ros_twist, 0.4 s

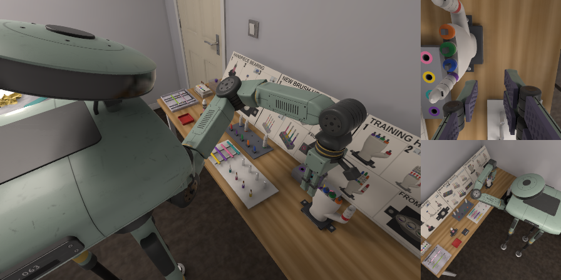R 556 -242 194, 1 -1 -100, -99 11 -1, 30. Base. Camera 123 -383 723, 40 63 -67, 81 -58 -7

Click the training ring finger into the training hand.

twist: {linear: {x: 0.057, y: 0.232, z: -0.018}, angular: {x: 0.00, y: 0.00, z: 0.00}}
gripper: {position: 0.030}
cmd_vel: {linear: {x: 0.000, y: 0.000}, angular: {z: 0.000}}
